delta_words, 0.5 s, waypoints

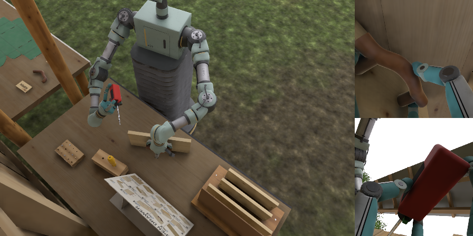R -301 1119 807, 68 -71 18, -69 -70 -19, 82, tips 0 -9 144, 64 42 148, -48 37 151. L -82 1300 561, -9 100 2, -16 0 -99, 84, tips 0 3 144, 59 -40 147, -65 -39 147. Base. Camera 2141, 2 86 52, 100 -2 0

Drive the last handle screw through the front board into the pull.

R right 104 down 78 away 34 tipnear 8 ccw 1 tipleft 36 close 14t500533473i473474505m520473499 L down 1 tipaway 0 close 15t500472477i471523502m530522504 B500500500
